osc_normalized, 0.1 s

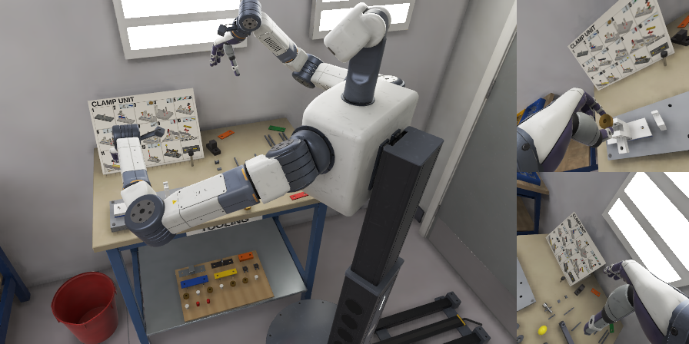R 592 -73 462, 0 0 -100, 100 0 0, 96, tips 15 -12 123, 21 106 124, 4 106 125, -13 107 122, -28 104 102. L 648 309 209, 0 0 -100, -96 29 0, 13, tips 17 -27 124, 15 -66 125, 6 -45 63, -10 -43 56, -22 -42 51. Base. Camera -319 777 1015, 51 -58 -63, -74 -67 2

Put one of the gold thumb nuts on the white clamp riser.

[0.000, 0.000, 0.000, 0.000, 0.000, 0.000, -1.00, 0.000, 0.000, 0.000, 0.000, 0.000, 0.000, 0.000, 0.000, 0.000, 0.000, 0.000, 0.000, 0.000, 0.000, 0.000, 0.054, 0.088, -0.080, 0.006, -0.001, 0.009, 1.00, 0.000, 0.000, 0.000, 0.000, 0.000, 0.000, 0.000, 0.000, 0.000, 0.000, 0.000, 0.000, 0.000, 0.000, 0.000, 0.000, 0.000, 0.000]
